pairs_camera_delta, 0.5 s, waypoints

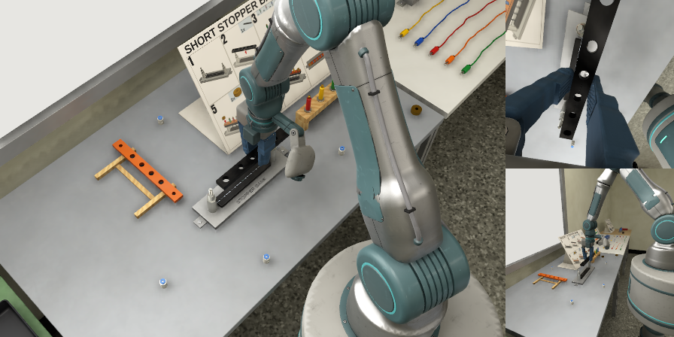R 22 -25 1310, 0 56 83, 71 58 -39, 25. Camera 1187, 0 -57 -82

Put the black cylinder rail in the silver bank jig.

position x=-20 y=+8 z=+6 rotation rx=-0.1 ry=+0.0 rz=+0.0 grip=-25
